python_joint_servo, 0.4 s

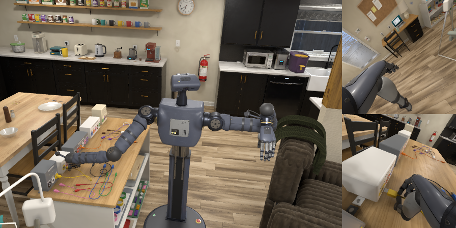R joints 55 24 107 64 -104 -61 108, 178 -753 30, -4 -34 -94, -100 4 2, 0, tips 18 36 106, 19 54 108, 7 44 68, -10 41 60, -22 40 55. L joints 8 89 34 111 91 -95 20, 410 452 472, 0 0 -100, -100 0 0, 96, tips 15 12 123, 21 -106 124, 4 -106 125, -13 -107 122, -28 -104 102. Torso joints 800. Base. Camera 1615 120 1198, -90 -11 -42, -13 99 4
right.servo_j([0.962, 0.427, 1.864, 1.117, -1.823, -1.066, 1.890])
right.gripper.move(0.000)
right.move_thumb(0.018, 0.036, 0.106)
right.move_index(0.019, 0.054, 0.108)
right.move_middle(0.007, 0.044, 0.068)
right.move_ring(-0.010, 0.041, 0.060)
right.move_little(-0.022, 0.040, 0.055)
left.servo_j([0.138, 1.547, 0.597, 1.937, 1.584, -1.661, 0.354])
left.gripper.move(0.096)
left.move_thumb(0.015, 0.012, 0.123)
left.move_index(0.021, -0.106, 0.124)
left.move_middle(0.004, -0.106, 0.125)
left.move_ring(-0.013, -0.107, 0.122)
left.move_little(-0.028, -0.104, 0.102)
torso.move(0.800)
base.move(0.000, 0.000, 0.000)

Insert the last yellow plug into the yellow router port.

right.servo_j([0.954, 0.451, 1.859, 1.077, -1.826, -1.077, 1.905])
right.move_thumb(0.018, 0.038, 0.105)
right.move_index(0.019, 0.052, 0.107)
right.move_little(-0.021, 0.040, 0.054)
